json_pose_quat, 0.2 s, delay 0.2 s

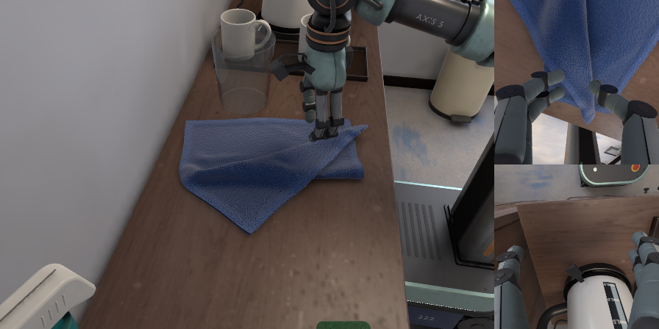R 329 -237 906, 0 0 -100, 0 100 0, 126, tips 0 -75 146, 12 74 147, -12 74 147. L 424 313 885, -1 1 -100, 41 -91 -1, 29, tips 0 24 146, 12 -23 147, -12 -23 147. Camera 444 859 1323, 12 -70 -71, -99 -17 0
{"right": {"position": [0.329, -0.237, 0.906], "rotation": [0.001, 0.000, -1.000, 0.001], "gripper": 0.126, "thumb": [0.000, -0.075, 0.146], "index": [0.012, 0.074, 0.147], "middle": [-0.012, 0.074, 0.147]}, "left": {"position": [0.424, 0.313, 0.885], "rotation": [0.004, -0.978, -0.209, 0.004], "gripper": 0.029, "thumb": [0.000, 0.024, 0.146], "index": [0.012, -0.023, 0.147], "middle": [-0.012, -0.023, 0.147]}}

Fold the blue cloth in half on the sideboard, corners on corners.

{"right": {"rotation": [0.000, 0.000, -1.000, 0.001]}, "left": {"position": [0.463, 0.383, 0.884], "rotation": [0.008, -0.938, -0.346, 0.005], "thumb": [0.000, 0.025, 0.145]}}
